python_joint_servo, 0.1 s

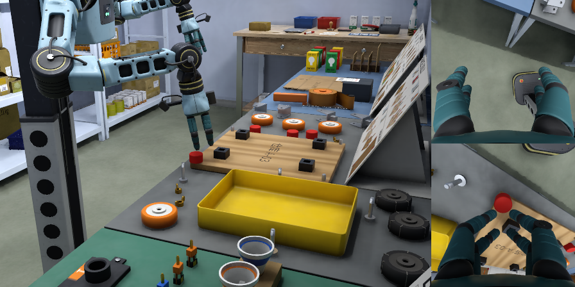R joints -5 51 -3 113 50 -87 -77, 417 -357 918, 18 4 -98, -12 99 2, 19, tips 19 -18 133, 19 18 133, -19 14 131, -19 -14 131. L joints -33 63 35 130 69 -86 107, 383 378 1036, 30 -8 -95, -11 -99 5, 112, tips 19 66 131, 19 -66 131, -19 -66 131, -19 66 131. Torso joints 802. Base. Camera 450 -1493 1316, 0 94 -34, 100 0 -1
right.servo_j([-0.087, 0.898, -0.059, 1.981, 0.866, -1.516, -1.339])
right.gripper.move(0.019)
right.move_thumb(0.019, -0.018, 0.133)
right.move_index(0.019, 0.018, 0.133)
right.move_middle(-0.019, 0.014, 0.131)
right.move_ring(-0.019, -0.014, 0.131)
left.servo_j([-0.576, 1.095, 0.609, 2.277, 1.208, -1.494, 1.863])
left.gripper.move(0.112)
left.move_thumb(0.019, 0.066, 0.131)
left.move_index(0.019, -0.066, 0.131)
left.move_middle(-0.019, -0.066, 0.131)
left.move_ring(-0.019, 0.066, 0.131)
torso.move(0.802)
base.move(0.000, 0.000, 0.000)

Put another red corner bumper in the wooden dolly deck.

right.servo_j([-0.078, 0.920, -0.024, 2.021, 0.904, -1.564, -1.323])
right.gripper.move(0.014)
right.move_thumb(0.019, -0.015, 0.132)
right.move_index(0.019, 0.015, 0.131)
right.move_ring(-0.019, -0.015, 0.131)
left.servo_j([-0.577, 1.093, 0.609, 2.278, 1.205, -1.493, 1.863])
